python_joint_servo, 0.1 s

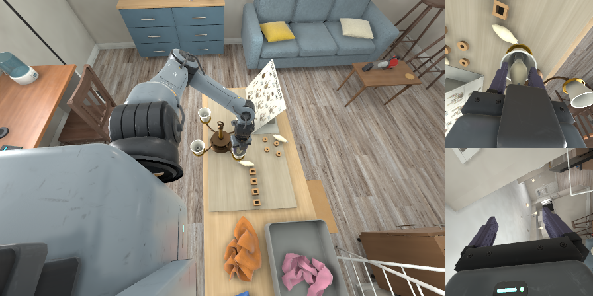R joints -20 138 -18 126 57 -50 26, 579 -395 1560, 98 -5 18, 18 24 -95, 94. L joints 2 73 -38 103 -58 -24 19, 293 453 988, 1 0 -100, -99 -12 -1, 46. Torso joints 688. Base. Head 85 63. Camera 165 62 1801, 4 44 -89, 100 -9 0
right.servo_j([-0.345, 2.417, -0.309, 2.204, 0.993, -0.871, 0.461])
right.gripper.move(0.094)
left.servo_j([0.033, 1.280, -0.657, 1.797, -1.011, -0.417, 0.333])
left.gripper.move(0.046)
torso.move(0.688)
base.move(0.000, 0.000, 0.000)
head.move(1.483, 1.108)

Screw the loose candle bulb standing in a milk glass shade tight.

left.servo_j([0.023, 1.274, -0.642, 1.797, -1.020, -0.425, 0.482])
head.move(1.481, 1.108)
